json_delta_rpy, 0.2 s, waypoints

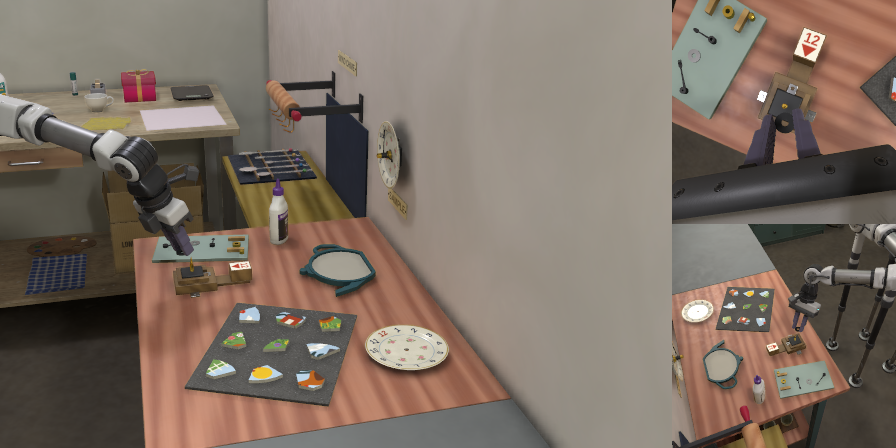R 615 214 95, 34 22 -92, 56 -83 1, 22. Base. Camera 549 -1207 744, 24 89 -39, 97 -26 1

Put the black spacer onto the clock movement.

{"arm": {"position": {"x": 15.7, "y": 9.6, "z": -8.0}, "rotation": {"roll": -0.1, "pitch": 0.0, "yaw": 0.0}, "grip": 0.18}, "base": {"forward": 0.0, "left": 0.1, "turn_left": 0.0}}
